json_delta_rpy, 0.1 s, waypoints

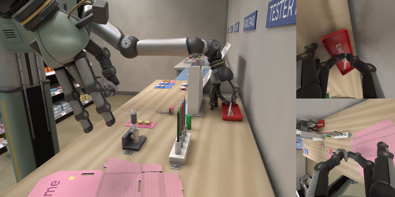R 617 -362 1052, 30 58 -76, 21 -82 -54, 6, tips 0 -12 144, 23 85 143, 0 12 146, -23 87 141. L 801 233 869, 40 -13 -91, 88 -22 42, 0, tips 0 10 144, 23 -78 145, 0 -8 146, -23 -78 145. Camera 838 -689 1134, -39 88 -27, 92 40 -3

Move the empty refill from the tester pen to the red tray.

{"right": {"position": {"x": 0.0, "y": -0.4, "z": -0.1}, "rotation": {"roll": -0.2, "pitch": 0.0, "yaw": -0.1}, "grip": 0.00, "thumb": {"thumb_x": 0.0, "thumb_y": 19.6, "thumb_z": -9.8}, "index": {"index_x": 0.0, "index_y": -0.1, "index_z": 0.1}, "middle": {"middle_x": 0.0, "middle_y": -28.3, "middle_z": -16.2}, "ring": {"ring_x": 0.0, "ring_y": -0.1, "ring_z": 0.1}}, "left": {"position": {"x": 0.1, "y": 0.1, "z": -0.1}, "rotation": {"roll": 0.4, "pitch": 0.1, "yaw": -0.1}, "thumb": {"thumb_x": 0.0, "thumb_y": 1.0, "thumb_z": 0.0}, "index": {"index_x": 0.0, "index_y": 0.1, "index_z": 0.1}, "middle": {"middle_x": 0.0, "middle_y": 1.0, "middle_z": 0.0}, "ring": {"ring_x": 0.0, "ring_y": 0.1, "ring_z": 0.1}}}
